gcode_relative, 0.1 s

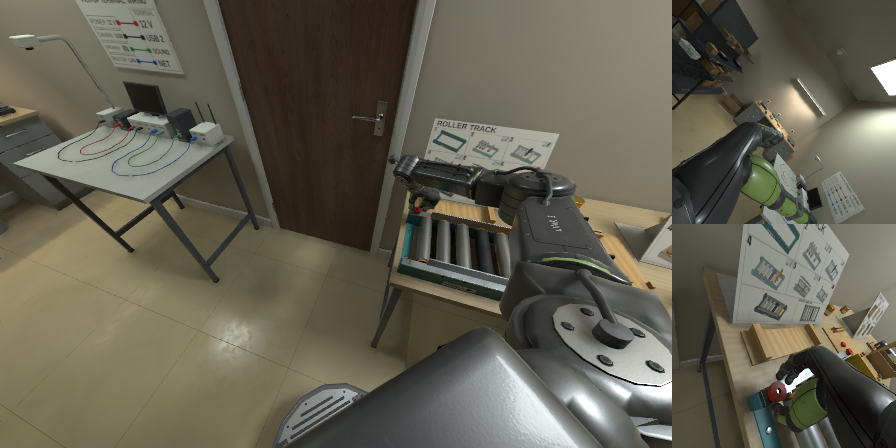R 495 -555 77, 0 0 -100, -9 -100 0, 32, tips 12 24 124, 25 69 125, 5 72 126, -11 42 57, -22 41 51. L 381 341 622, 99 -15 3, -15 -99 -2, 96, tips 15 12 123, 21 -106 124, 4 -106 125, -13 -107 122, -28 -104 102. Base. Head -26 47. Camera 93 -35 626, 61 -30 -73, -43 -90 0

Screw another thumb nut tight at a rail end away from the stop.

T1 G91 G1 X0.0 Y0.0 Z0.0 A0.0 B0.0 C0.0 S39.3
T1 M100 (thumb) 0.3 0.6 0.9
T1 M100 (ring) 0.0 -1.6 3.8
T1 M100 (little) 0.9 -1.3 3.7
T2 G91 G1 X0.4 Y0.0 Z-0.1
